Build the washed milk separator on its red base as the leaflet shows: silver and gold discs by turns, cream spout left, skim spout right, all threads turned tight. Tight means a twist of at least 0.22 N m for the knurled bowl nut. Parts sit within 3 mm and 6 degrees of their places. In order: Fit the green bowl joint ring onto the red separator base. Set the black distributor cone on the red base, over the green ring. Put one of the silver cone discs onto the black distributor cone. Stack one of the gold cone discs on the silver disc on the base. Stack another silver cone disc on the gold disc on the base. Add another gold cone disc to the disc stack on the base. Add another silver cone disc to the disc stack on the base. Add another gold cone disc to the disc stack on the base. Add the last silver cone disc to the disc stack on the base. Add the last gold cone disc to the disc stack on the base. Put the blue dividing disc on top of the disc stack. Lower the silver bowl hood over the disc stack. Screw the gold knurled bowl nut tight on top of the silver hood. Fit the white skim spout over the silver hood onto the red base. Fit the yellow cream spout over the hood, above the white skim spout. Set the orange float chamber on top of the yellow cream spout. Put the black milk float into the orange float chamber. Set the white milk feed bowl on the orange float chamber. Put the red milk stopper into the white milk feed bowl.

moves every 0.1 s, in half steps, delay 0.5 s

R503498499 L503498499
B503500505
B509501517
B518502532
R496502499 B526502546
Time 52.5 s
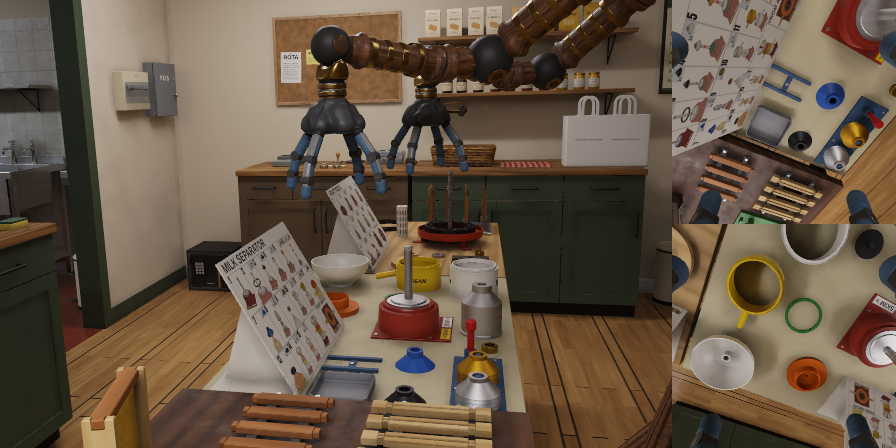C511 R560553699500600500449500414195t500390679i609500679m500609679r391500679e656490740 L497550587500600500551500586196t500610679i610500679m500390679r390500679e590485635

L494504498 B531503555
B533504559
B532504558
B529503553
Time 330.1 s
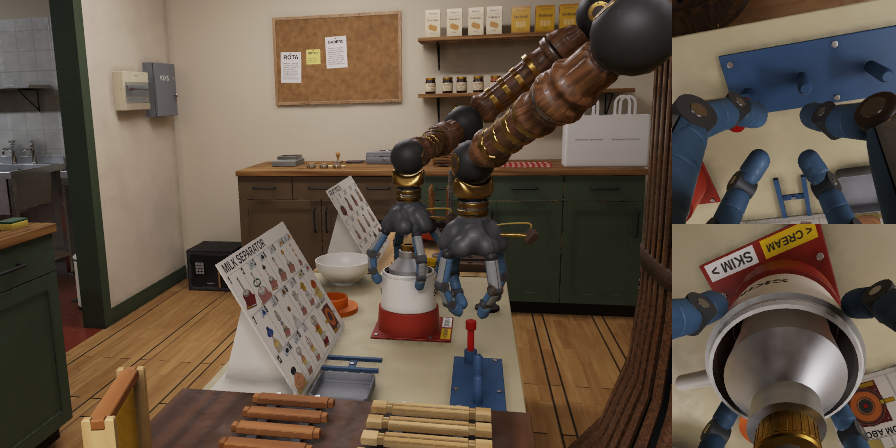C511 R539611625500600500402500480135t500424679i577500679m500579679r423500679e590526715 L563607553501600500540500408046t500533679i533500679m500467679r467500678e599487469

Ri504500500m500504500
Ri501500500m500501500
Rm500499500
hold
R502498501
R502488501
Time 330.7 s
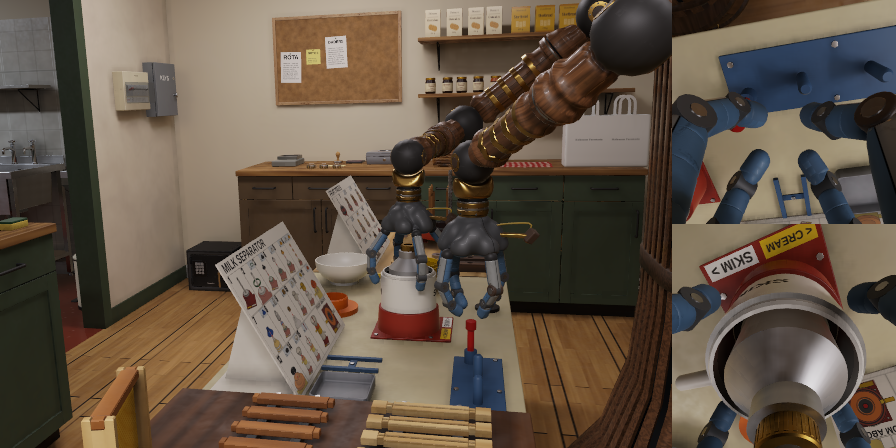C511 R539611625500600500402500480147t500418679i583500679m500584679r418500679e590526715 L563607553501600500540500408046t500533679i533500679m500467679r467500678e599487469

R502474501e489486502
R501458503e485480505
R501448503e487480506
R504456501e490484503
R504468501
R502482501
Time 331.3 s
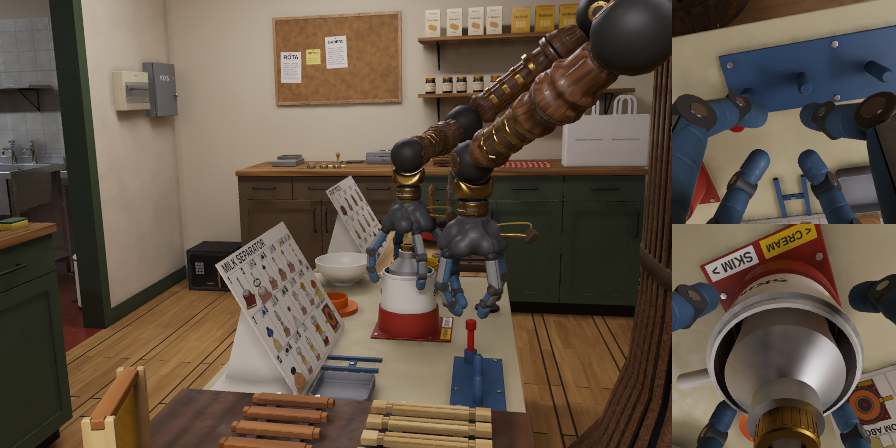C511 R539608624500600500402500480146t500418679i583500679m500583679r418500679e589525716 L563607553501600500540500408046t500533679i533500679m500467679r467500678e599487469

hold
hold
hold
R503476503500504500500t500499500i501500500m500501500r498500500
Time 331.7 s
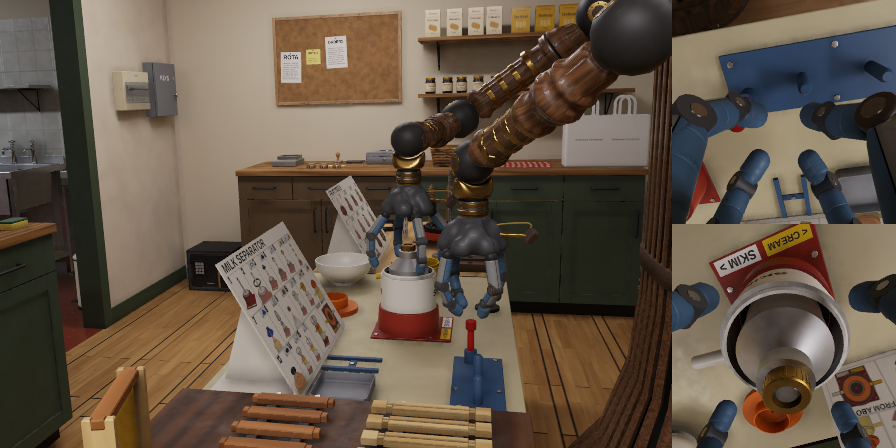C511 R539599625500600500402500480146t500417679i583500679m500583679r418500679e587522718 L563607553501600500540500408046t500533679i533500679m500467679r467500678e599487469

R504450508500510500500
R506428519500516500500
R510420536500520500500e497478531
R515436563500520500500e513484552
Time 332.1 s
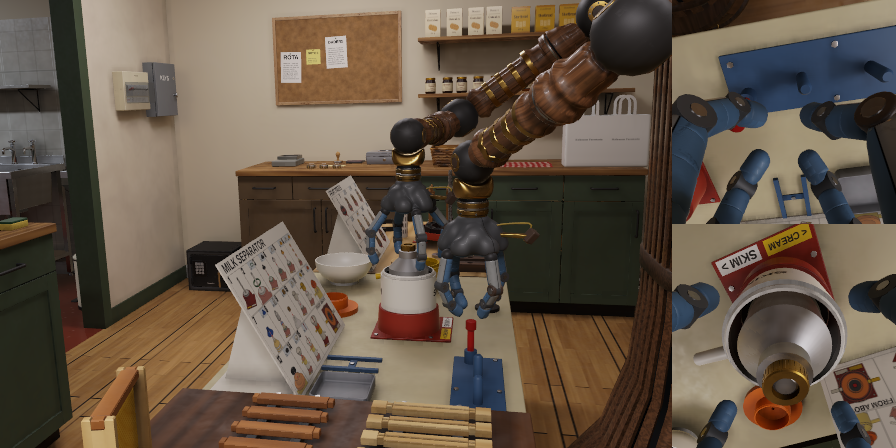C511 R539598624500600500402500480146t500417679i583500679m500583679r418500679e587522718 L563607552501600500540500408046t500533679i533500679m500467679r467500678e599487469

R519466588500520500500e534500565
R523500600501522498500e551514570
R523524602501522498500e561520567
R523536602501522498500e567522563
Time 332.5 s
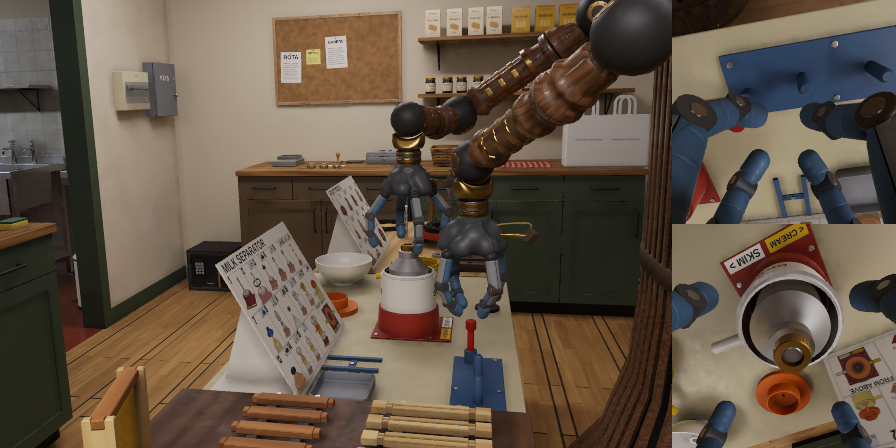C511 R540584628499600500400499491148t500417679i583500679m500584679r416500679e587519722 L563607552501600500540500408046t500533679i533500679m500467679r467500678e599487469

R523538600501522498500e570522559
R523538602501522498500e571518556
R523538602501522498500e573516552
R523538600502524501500e573514546
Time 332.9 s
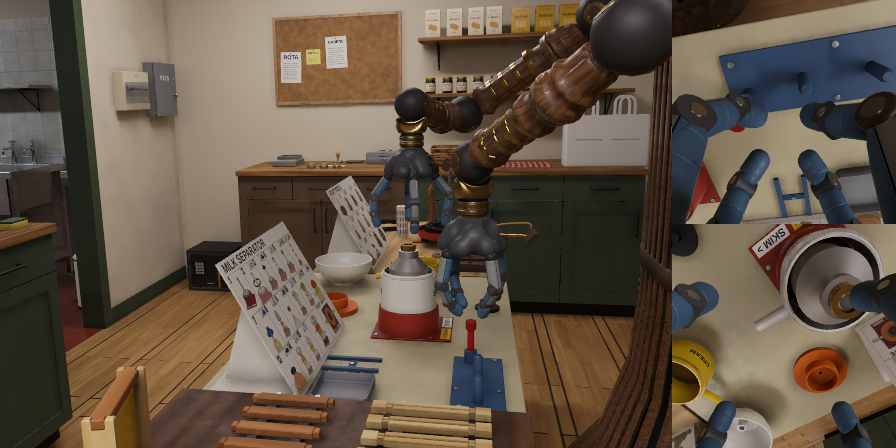C511 R544583649499600500400499507148t500417679i583500679m500584679r416500679e598521738 L563607553501600500540500408046t500533679i533500679m500467679r467500678e599487468

R521538599502524501500e572510541
R523538602501522498500e571508539
R523538602501522498500e571506534
R521536599500522500500e569506532
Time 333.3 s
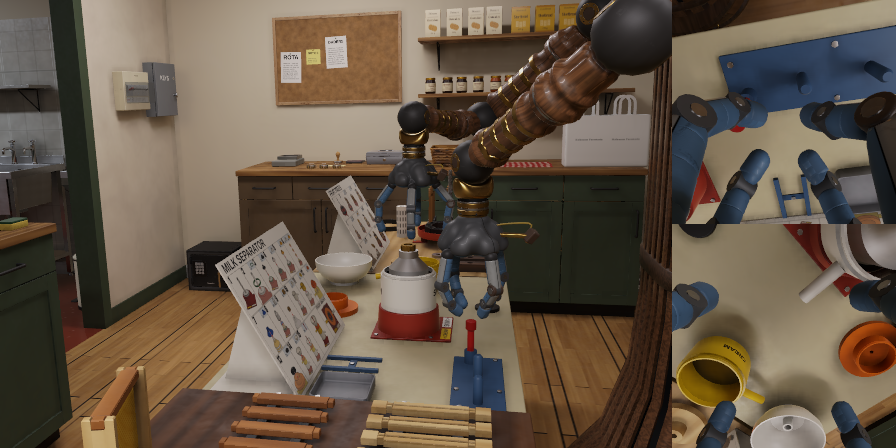C511 R548591671500600499403500524148t500417679i583500679m500584679r416500679e615526752 L563607552501600500540500408046t500533679i533500679m500467679r467500678e599487468

R522538597502522501500e565504526
R522542593502522501500e559506519
R517544581500520500500e549506511
R513544552500514500500
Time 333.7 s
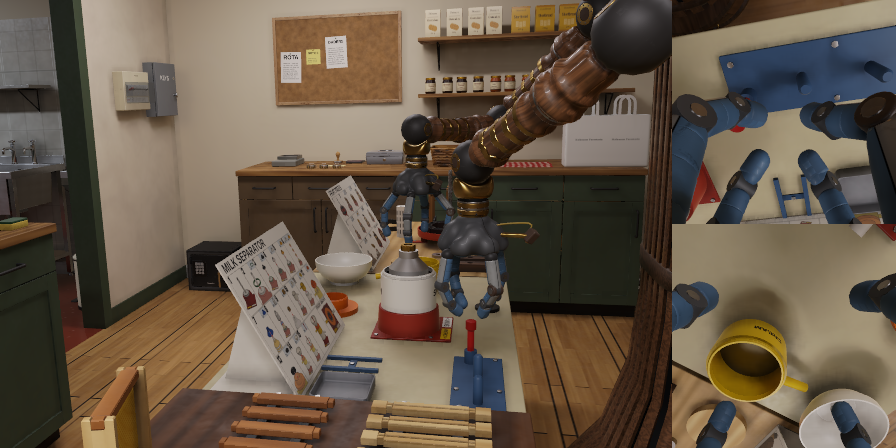C511 R553600693500600500409500541148t500417679i583500679m500584679r416500679e632528761 L563607553501600500540500408046t500533679i533500679m500467679r467500678e599487468

R507540522502510501500
R504524506
hold
R502498501500500500500
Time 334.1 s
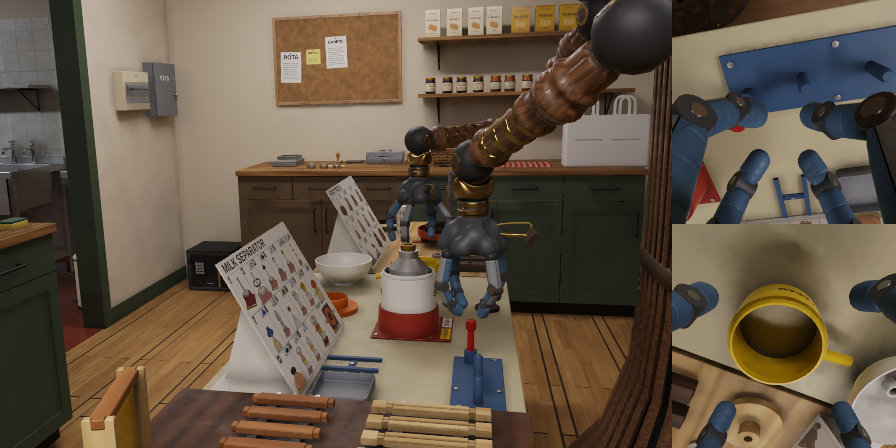C511 R556609713500600500417500555148t500417679i583500679m500584679r416500679e646529766 L563607553501600500540500408046t500533679i533500679m500467679r467500678e599487468

R502498501
R502502501
R500518500
R496534501
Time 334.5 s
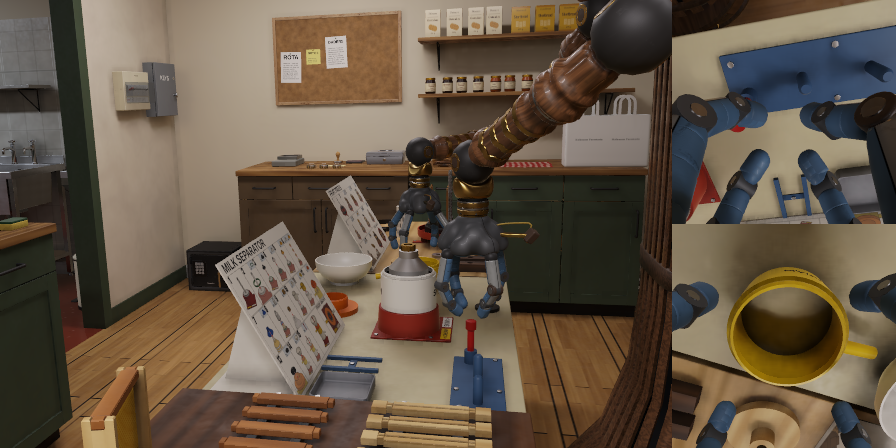C511 R557615716500600500419500559148t500417679i583500679m500584679r416500679e649531765 L563607553501600500540500408046t500533679i533500679m500467679r467500678e599487469

R497546501
R499552502500502500500
R502542501
R503528499e492504493
R502512501
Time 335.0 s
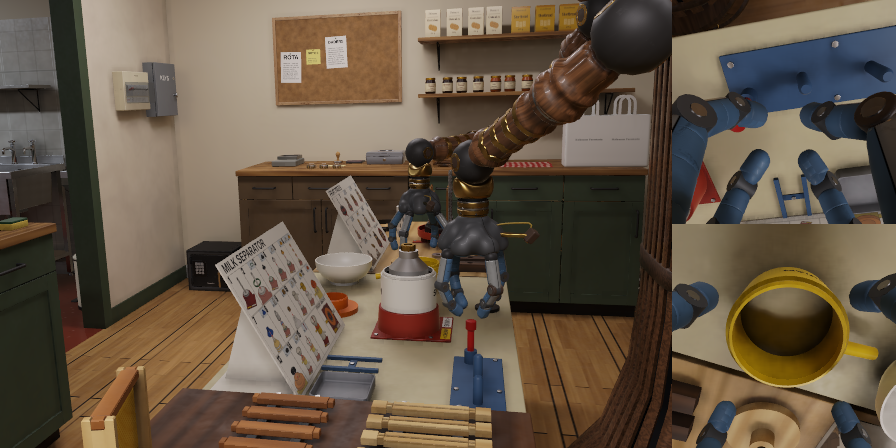C511 R557618716500600500419500559148t500417679i583500679m500584679r416500679e648532763 L563607553501600500540500408046t500533679i533500679m500467679r467500678e599487469

hold
hold
hold
Rt500506500i495500500m500495500r505500500
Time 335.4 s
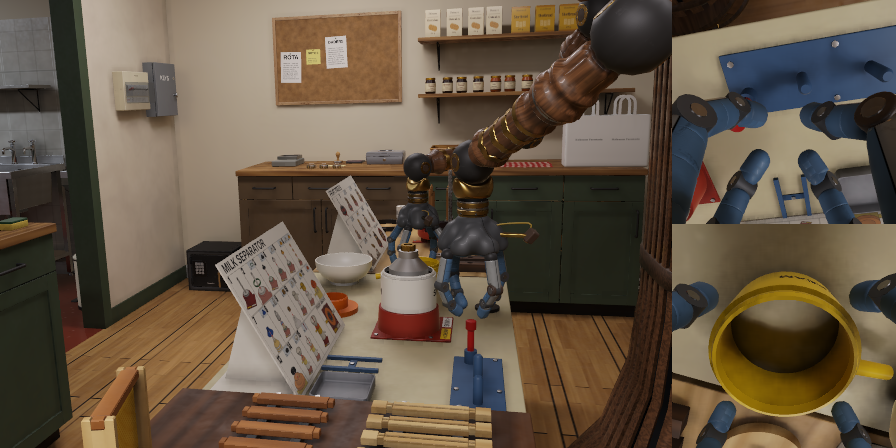C511 R556627716501600500420501560148t500417679i583500679m500584679r416500679e648535760 L563607553501600500540500408046t500533679i533500679m500467679r467500678e599487468

Rt500512500i489500500m500489500r510500500
Rt500511500i489500500m500488500r511500500
Rt500496500i500501500m501500500r500501500
Rt500502500i491500500m500490500r508500500
Rt500512499i478500498m500477498r521500498
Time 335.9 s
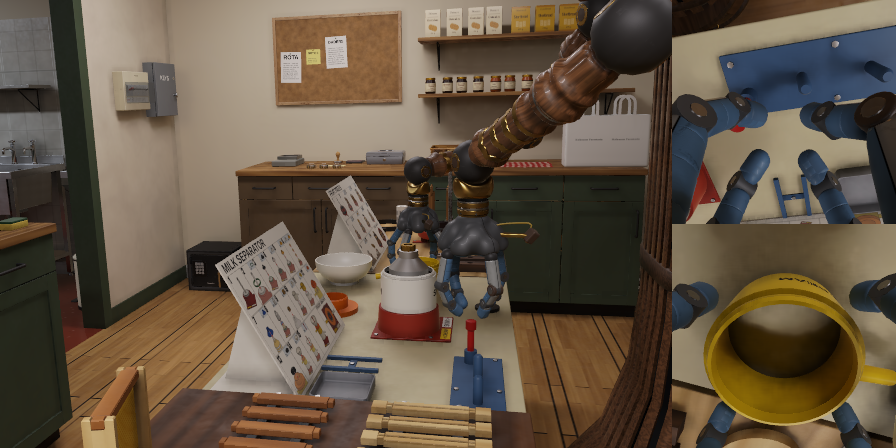C511 R556629716500600500420500560147t500417679i583500679m500584679r416500679e648535761 L563607553501600500540500408046t500533679i533500679m500467679r467500678e599487468

Rt500520498i469500495m500469495r531500495
Rm500471496r530501496
Ri471501496
hold
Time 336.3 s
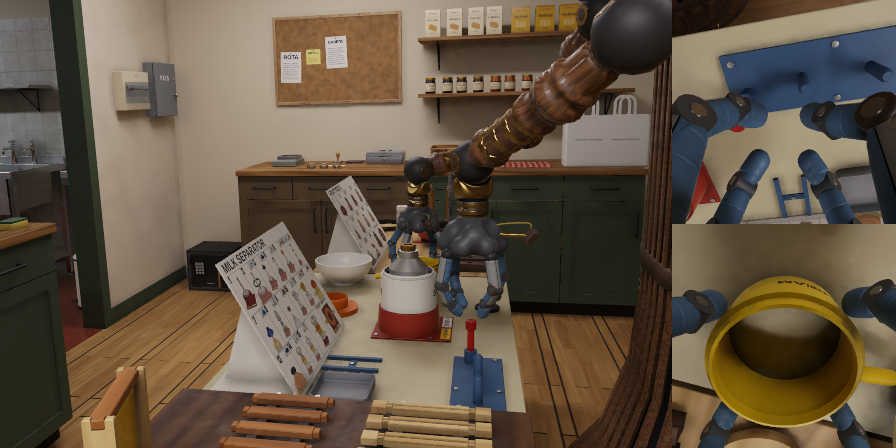C511 R556629716500600500420500560135t500423679i577500679m500577679r423500679e648535761 L563607553501600500540500408046t500533679i533500679m500467679r467500678e599487468

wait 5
R502496501
R502492501
R502490501
R502480501500496500500
R502464501500488500500
R501440496500480500500
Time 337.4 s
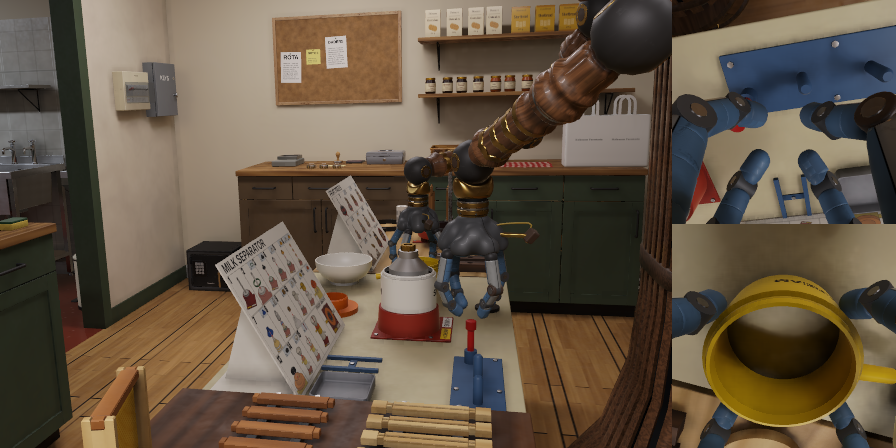C511 R556629716500600500420500560129t500425679i574499679m500573679r425499679e648535761 L563607553501600500540500408046t500533679i533500679m500467679r467500678e599487468

R500416494500474500500
R499406480500468500500e469452531
R495408462500466500500e455452524
R491418443499464497500
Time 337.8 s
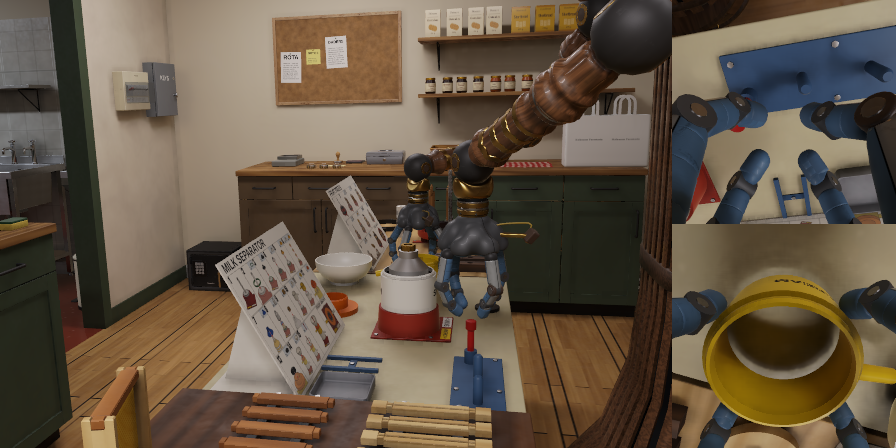C511 R556624716500600500417500556129t500425679i574499679m500573679r425499679e647533762 L563607553501600500540500408046t500533679i533500679m500467679r467500678e599487468

R486432427499464497500
R485444414500464500500
R484452409500466500500e420480475
R483456407498466499500e417478470
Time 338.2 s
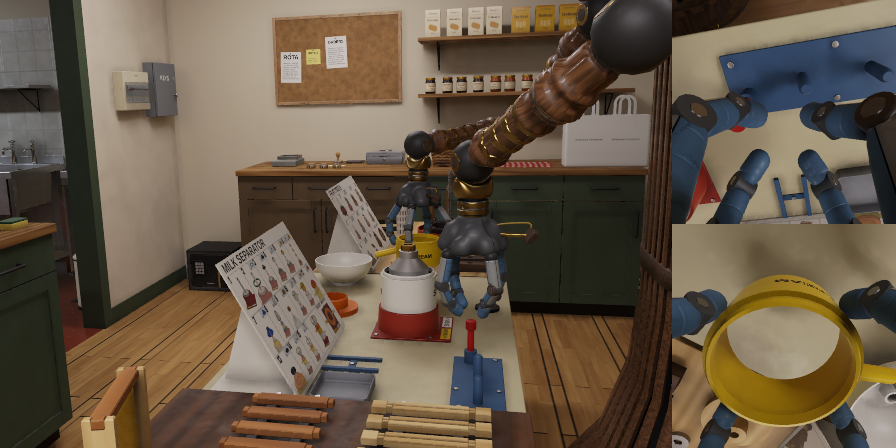C511 R555605711499600500407499536129t500425679i574499679m500573679r425499679e642524769 L563607553501600500540500408046t500533679i533500679m500467679r467500678e599487468

R483458407498466499500e417480464
R485458407500466500500e420482458
R485458407500464500500e420478456
R485458407497464501500e422476450
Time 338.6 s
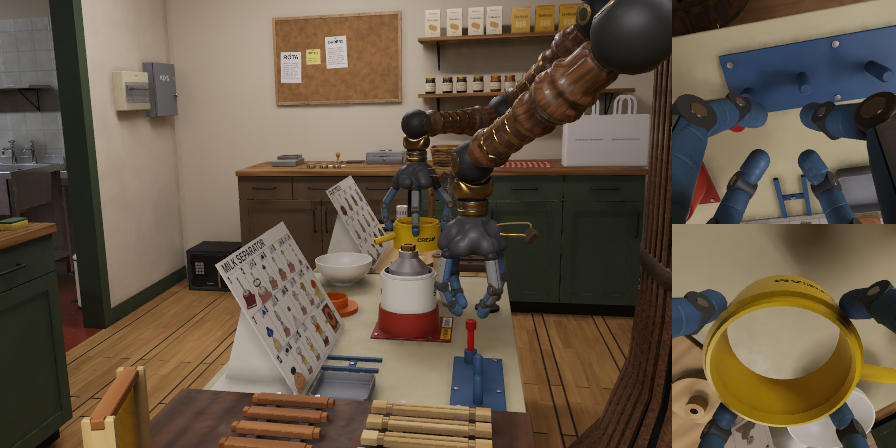C511 R552593693500600500400500509129t500425679i574499679m500573679r425499679e627519766 L563607553501600500540500408046t500533679i533500679m500467679r467500678e599487469

R484458409497466501500e424474447
R484456409499466502500e426474441
R484456409500466500500i471502496e429472438
R484460409498464499500e431470432
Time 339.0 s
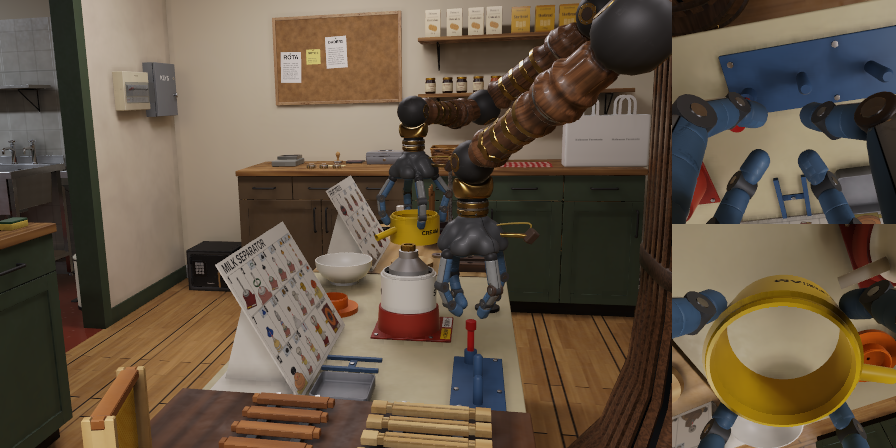C511 R548583672501600501402501482129t500425679i574499679m500573679r425499679e609514756 L563607553501600500540500408046t500533679i533500679m500467679r467500678e599487469

R483464407497464501500e436470430
R484480409497466501500e444478426
R487508414499468502500e455490426
R490540433499468502500e472504437
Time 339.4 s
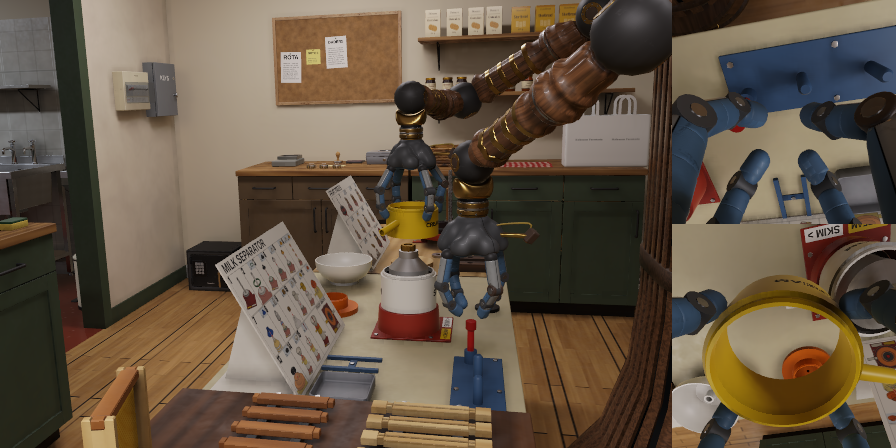C511 R544574652500600501410501457129t500425679i574499679m500573679r425499679e592508743 L563607553501600500540500408046t500533679i533500679m500467679r467500678e599487468

R495568456497468501500e489516455
R497574478497474501500
R502560494497480501500
R503534503497488501500
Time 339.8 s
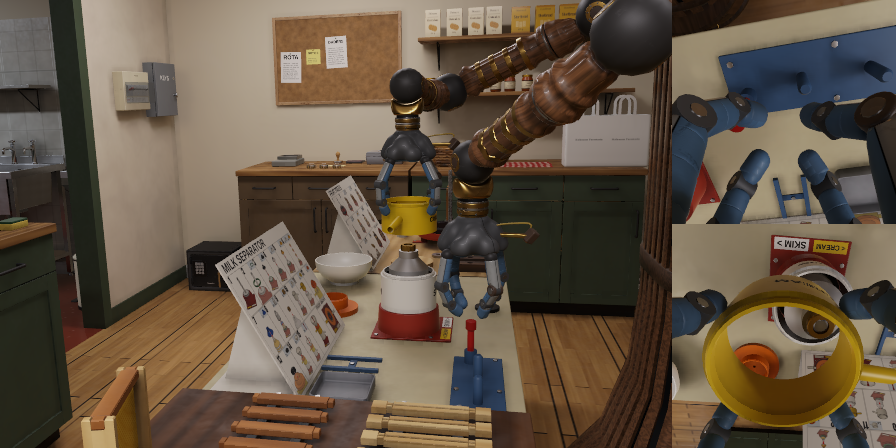C511 R540570634501600500422501437129t500425679i574499679m500574679r425499679e582503731 L563607552501600500540500408046t500533679i533500679m500467679r467500678e599487469

R503514503
R501502503499500502500
hold
hold
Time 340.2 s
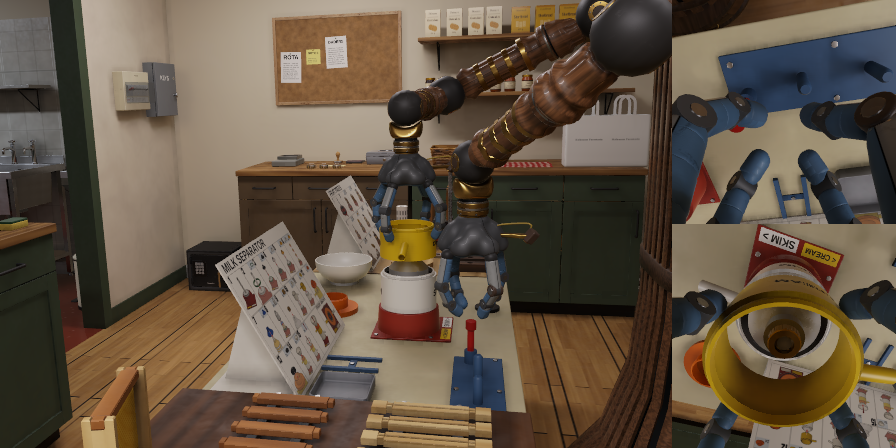C511 R539585624501600500440501420129t500425679i574499679m500574679r425499679e578507720 L563607553501600500540500408046t500533679i533500679m500467679r467500678e599487469

hold
hold
R503496503
hold
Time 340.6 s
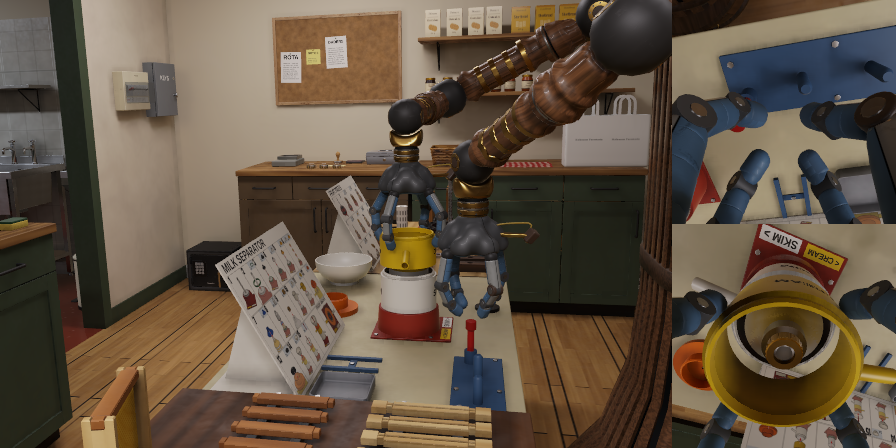C511 R539587624501600500441500419129t500425679i574499679m500574679r425499679e579508720 L563607553501600500540500408046t500533679i533500679m500467679r467500678e599487469

hold
R503498503
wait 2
R504508501500504500500
R506518500500508500500
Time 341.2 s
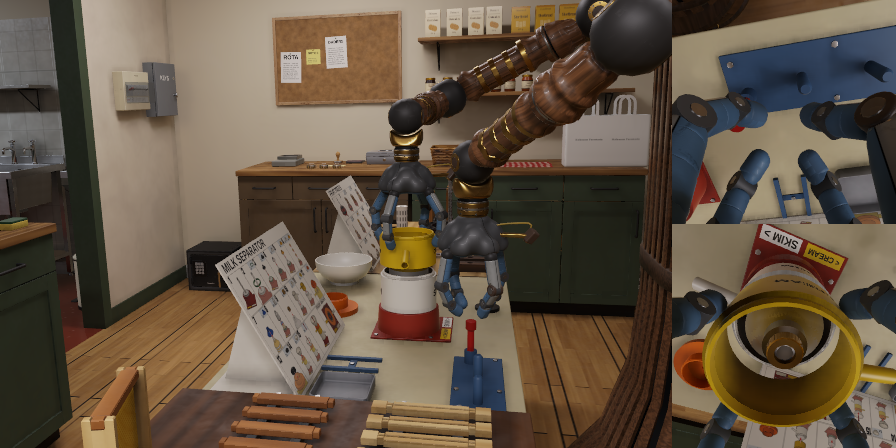C511 R539587625500600500441500419129t500425679i574499679m500574679r425499679e579508721 L563607553501600500540500408046t500533679i533500679m500467679r467500678e599487469

R506522500
R504522501
R502518501
R502514501
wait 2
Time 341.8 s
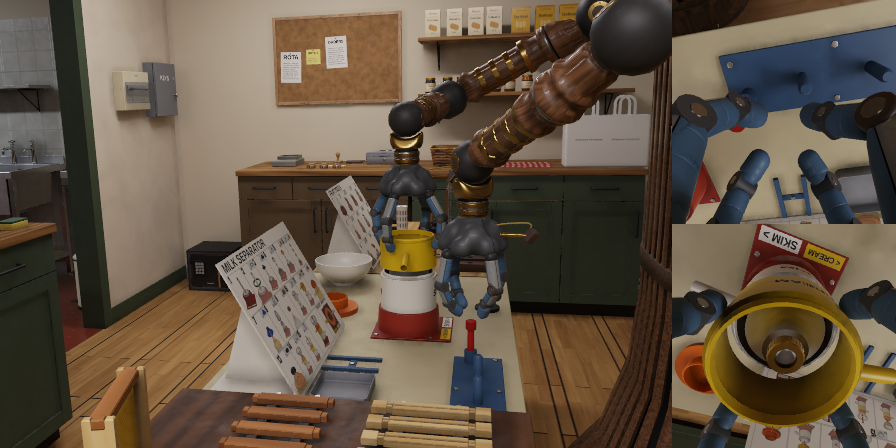C511 R539590625501600500438500421129t500425679i574499679m500574679r425499679e580510720 L563607553501600500540500408046t500533679i533500679m500467679r467500678e599487469

hold
Rt500513499i478502498m500479498r522501498
Rt500504500i492501500m500493500r508500500
Rt500499500i501500500m500501500r499500500
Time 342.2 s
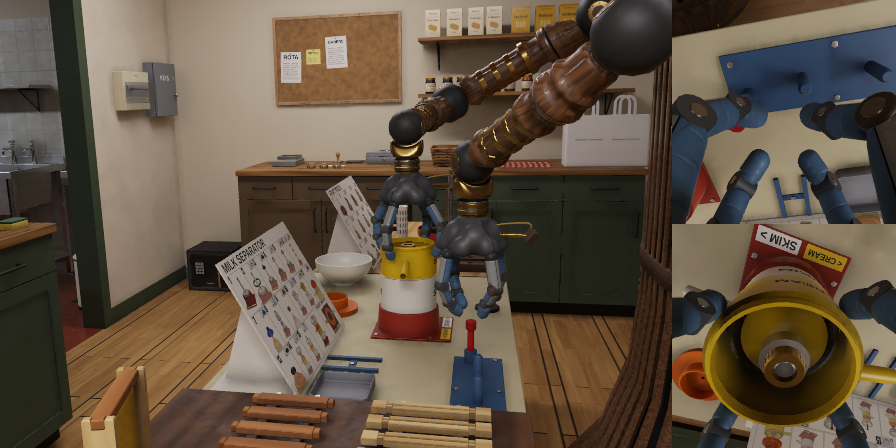C511 R539594624501600500438500421129t500425679i574499679m500574679r425499679e581511719 L563607553501600500540500408046t500533679i533500679m500467679r467500678e599487469

Rt500499500i501500500m500501500r499500500
Rt500498500i501500500m500501500r498500500
Rt500498500i502500500m500502500r498500500
Rt500495500i506500500m500506500r495500500
Rt500495500i507500500m500507500r494501500
Ri505500500m500505500r496501500
Rt500499500
hold
Ri500501500
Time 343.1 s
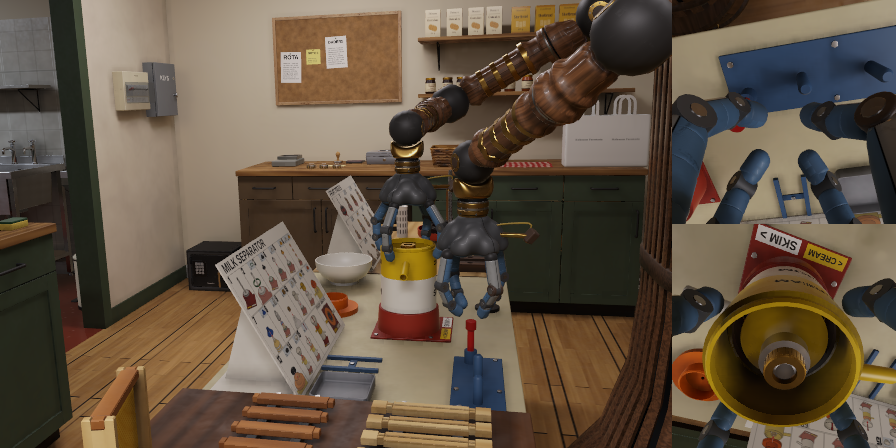C511 R539594624500600500438500421136t500421679i577499679m500577679r422499679e581511720 L563607553501600500540500408046t500533679i533500679m500467679r467500678e599487469

R504496501
R504486501
R501472503e491484501
R501458503e489478502
R502450501e489476502
R504456501
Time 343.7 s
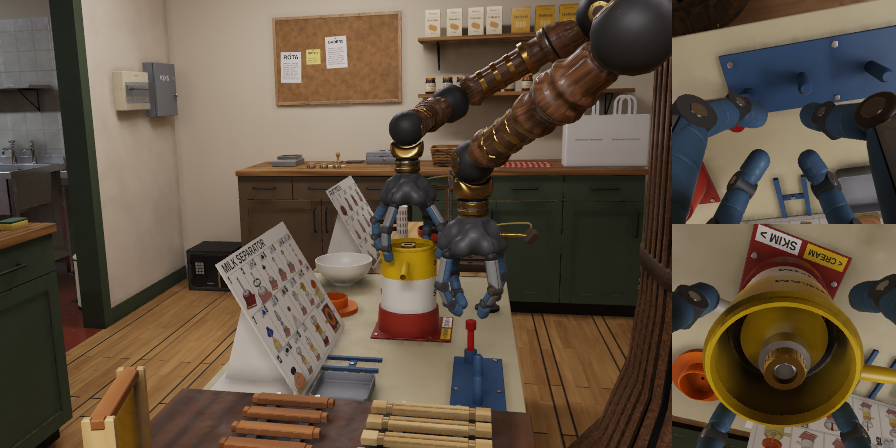C511 R539594624501600500438500421145t500417679i583500679m500583679r418500679e581511720 L563607553501600500540500408046t500533679i533500679m500467679r467500678e599487469

R504468501
R504484501
hold
hold
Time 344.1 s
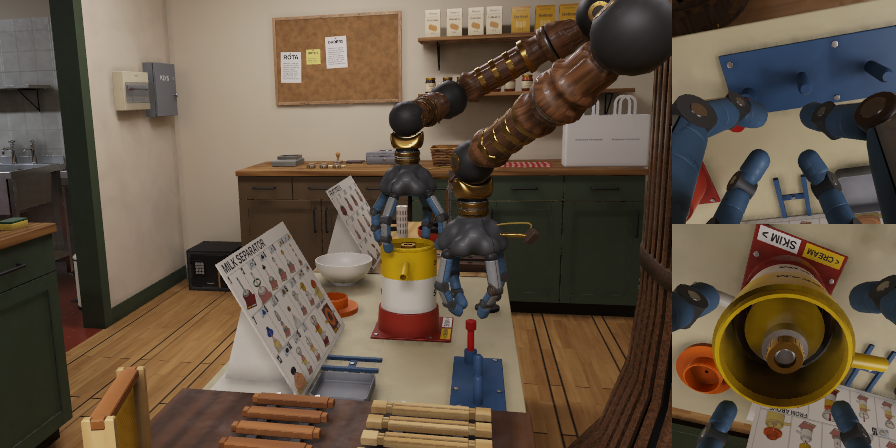C511 R539586624500600500438500421146t500417679i583500679m500583679r418500679e579507721 L563607553501600500540500408046t500533679i533500679m500467679r467500678e599487469

R486498516500504500500t500503500i498500500m500498500r502500500
R465498532500508500500t500508500i492500500m500492500r508500500
R444496550500512500500t500511500i489500500m500488500r512500500
R431494562500516500500t500509500i489500500m500488500r512500500e498484516
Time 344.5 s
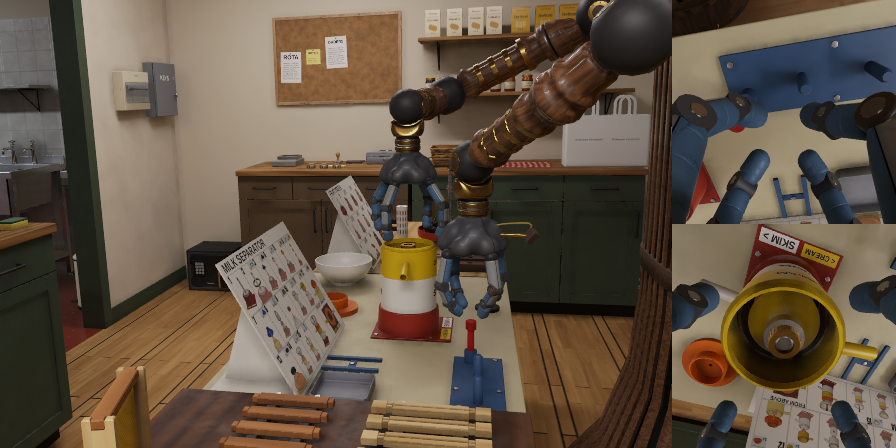C511 R539582625500600500438500421146t500417679i583500679m500583679r418500679e579506721 L563607553501600500540500408046t500533679i533500679m500467679r467500678e599487469

R424492568499518502500t500506500i488500500m500488500r512500500e496480516
R420492569501518503500t500505500i488500500m500488500r512500500e496482511
R422496569501518503500t500509500i488500500m500489500r511500500e496486505
R422504567499518502500t500511500i495500500m500495500r505500500e496490501
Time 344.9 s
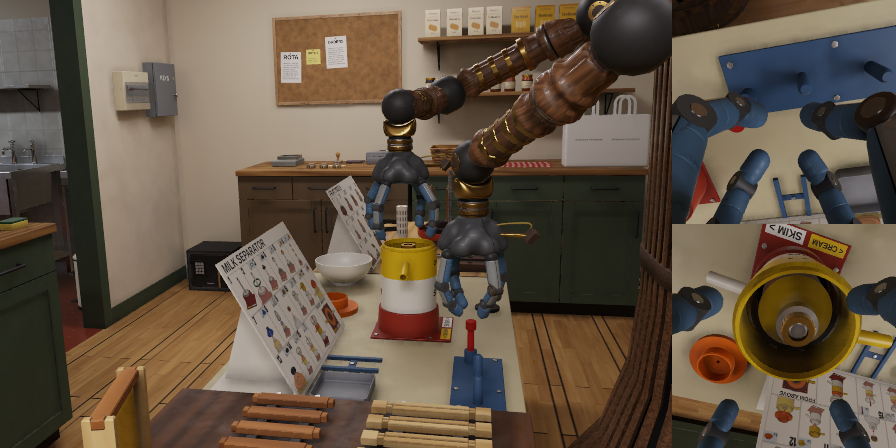C511 R532582631501600500434500425131t500425679i576500679m500576679r424500679e579505723 L563607552501600500540500408046t500533679i533500679m500467679r467500678e599487469

R424518568499518502500t500505500i496500500m500496500r504500500e495496492
R428536563501516503500t500504500r502500500e492504480
R440560553501512503500t500504499i492500498m500492498r508500498e493514472
R455578543t500502500i499500500m500499500r501500500e496524464
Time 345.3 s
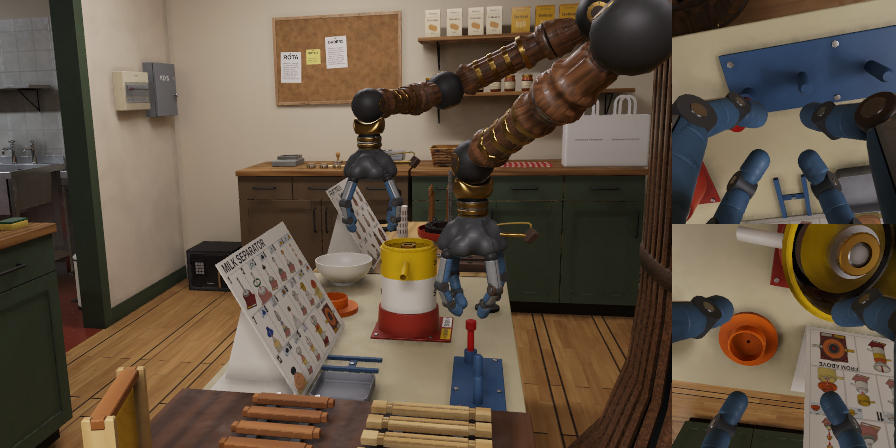C511 R514581645501600500424501435108t500434679i562500679m500561679r439500679e579501727 L563607553501600500540500408046t500533679i533500679m500467679r467500678e599487468

R470592530501502503500r499500500e499532457
R485600518e500536453
R495604507e505540451
R501598503e505538451
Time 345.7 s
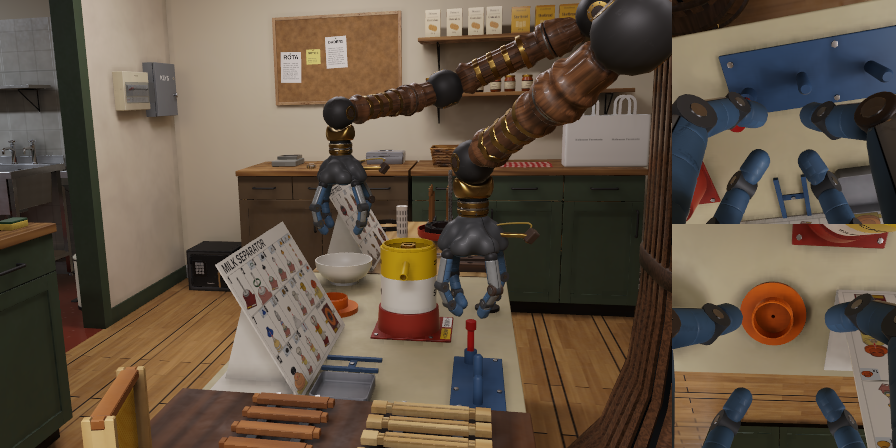C511 R498589659501600500417501444095t500442679i557500679m500557679r443500679e577502724 L563607553501600500540500408046t500533679i533500679m500467679r467500678e599487468

R504578499
R504550499
R506524500
R504506499
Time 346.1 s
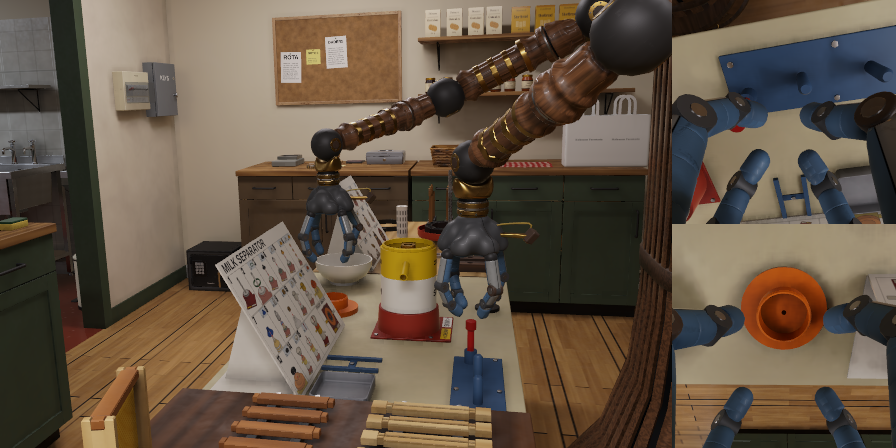C511 R492610663501600500417501445096t500442679i558500679m500557679r443500679e578509715 L563607553501600500540500408046t500533679i533500679m500467679r467500678e599487468

hold
hold
hold
hold
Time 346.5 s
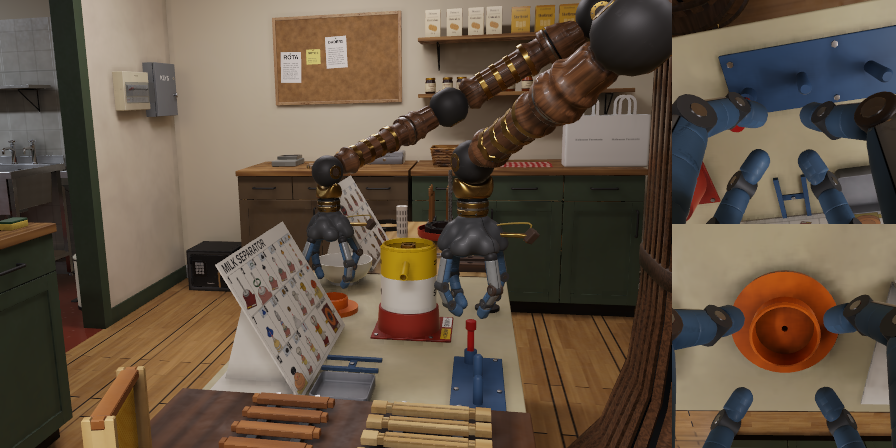C511 R492623663501600500417501445096t500442679i558500679m500557679r443500679e579514709 L563607552501600500540500408046t500533679i533500679m500467679r467500679e599487468

R504498499
hold
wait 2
R501516503
R501536503
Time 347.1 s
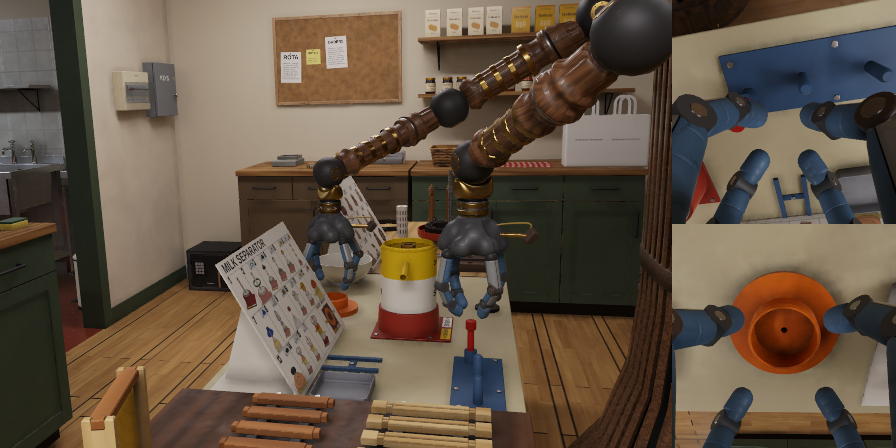C511 R492623663500600500417500445096t500442679i558500679m500557679r443500679e579514709 L563607553501600500540500408046t500533679i533500679m500467679r467500678e599487468

R504548501
R502548501499498502500
R501538503
R506526502
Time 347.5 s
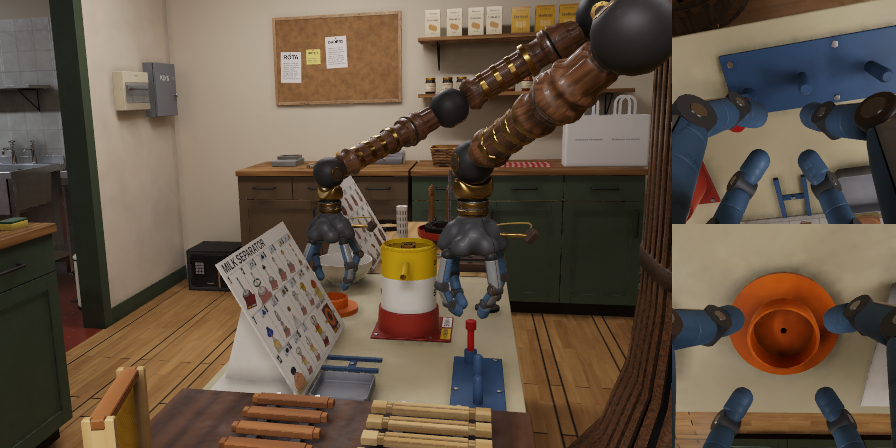C511 R492624663500600500417500445096t500442679i558500679m500557679r443500679e579515708 L563607553501600500540500408046t500533679i533500679m500467679r467500678e599487468

R506512502
hold
hold
hold
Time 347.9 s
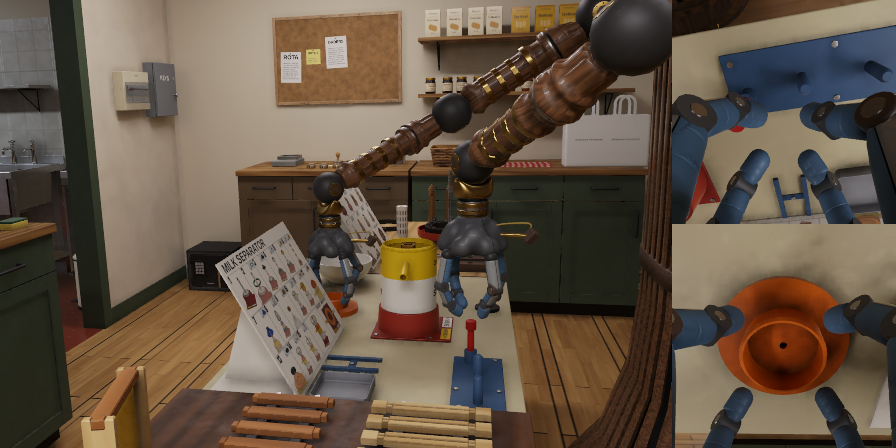C511 R492634663500600500417500444096t500442679i558500679m500557679r443500679e579517701 L563607552501600500540500408046t500533679i533500679m500467679r467500678e599487468

Rt500506500i494500500m500494500r505500500
R502498501t500511500i488500500m500488500r511500500
Rt500512500i487500500m500488500r512500500
Rt500504500i497500500m500498500r503500500
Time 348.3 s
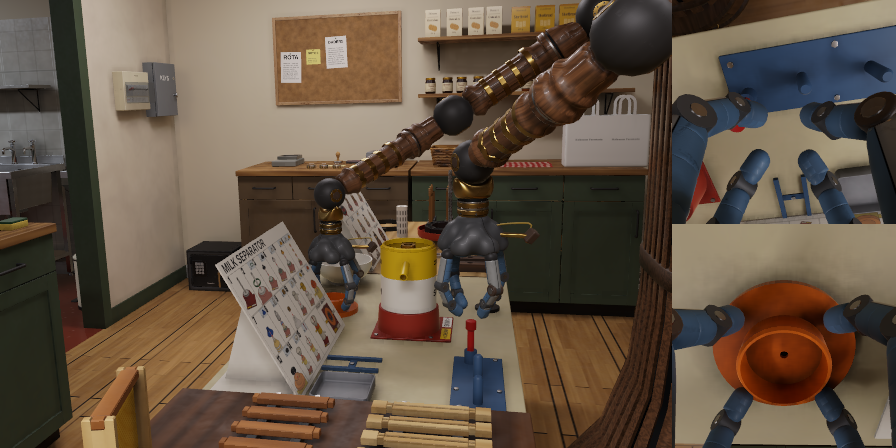C511 R492637663500600500417500444096t500442679i558500679m500557679r443500679e580519698 L563607553501600500540500408046t500533679i533500679m500467679r467500678e599487468

R504496501t500504498i493500497m500493497r506500498
Rt500511495i482499493m500483493r516500494
Rt500518493i473499489m500474489r525500490
Ri475499491m501475491
Rm501476491
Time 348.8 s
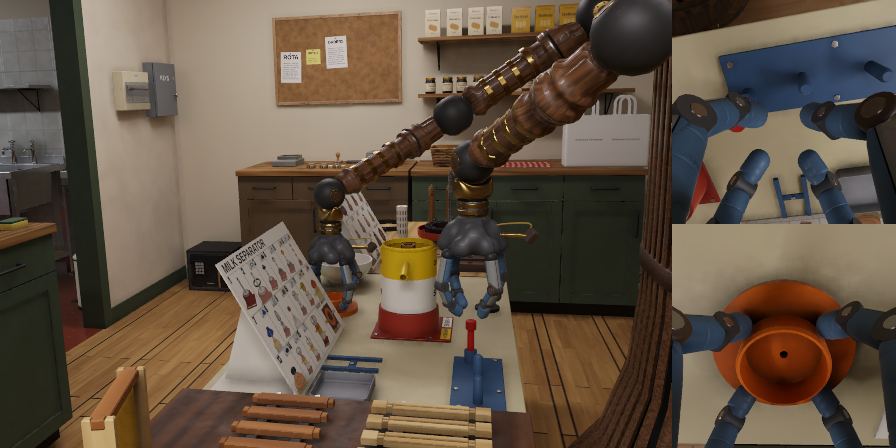C511 R492637663500600500417500444077t500452679i549501680m500548679r452500679e580519698 L563607553501600500540500408046t500533679i533500679m500467679r467500678e599487468

Ri476499491r523501492
R504496501m501477492
hold
hold
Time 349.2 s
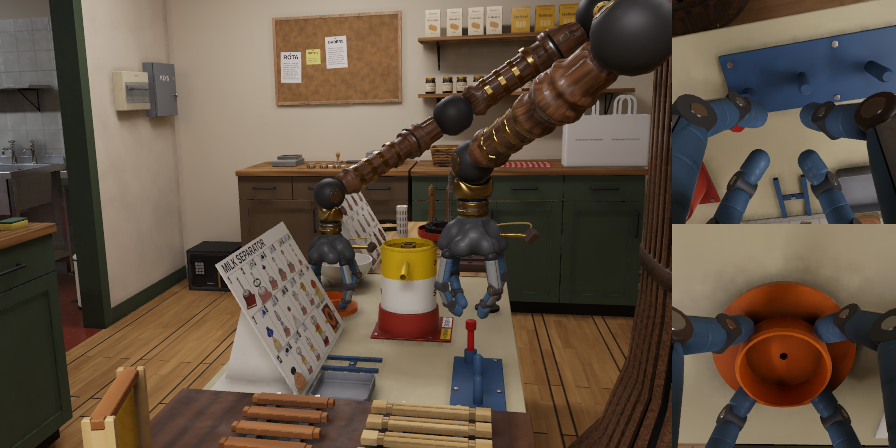C511 R492637663500600500417500444074t500453678i547501678m500546677r453500678e580519698 L563607553501600500540500408046t500533679i533500679m500467679r467500678e599487468

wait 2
R504494501
R504492501
R504488501
R503478503
R504462501e493482519
R504440501
R504416501
